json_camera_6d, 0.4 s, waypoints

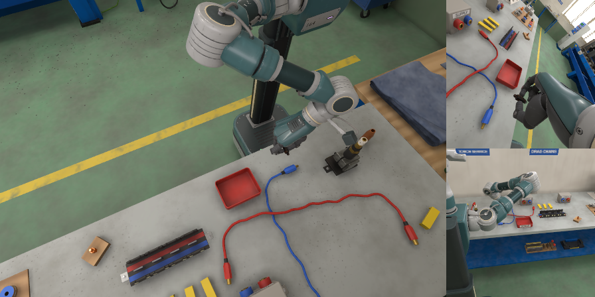R 184 5 713, 3 45 89, -95 30 -12, 3, tips 18 33 106, 19 59 108, 6 44 65, -10 42 57, -22 41 52. Base. Camera 1608, -3 -46 -89
{"arm": {"position": [0.184, 0.005, 0.713], "rotation": [0.317, 0.844, -0.432, -0.948, 0.296, -0.118], "gripper": 0.003, "thumb": [0.018, 0.033, 0.106], "index": [0.019, 0.059, 0.108], "middle": [0.006, 0.044, 0.065], "ring": [-0.010, 0.042, 0.057], "little": [-0.022, 0.041, 0.052]}, "base": [0.000, 0.000, 0.000]}

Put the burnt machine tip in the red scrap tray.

{"arm": {"position": [0.087, 0.072, 0.708], "rotation": [0.449, 0.790, -0.417, -0.893, 0.409, -0.188], "gripper": 0.000, "thumb": [0.018, 0.036, 0.105], "index": [0.019, 0.055, 0.106], "middle": [0.006, 0.045, 0.065], "ring": [-0.010, 0.043, 0.057], "little": [-0.021, 0.040, 0.053]}, "base": [0.000, 0.000, 0.000]}
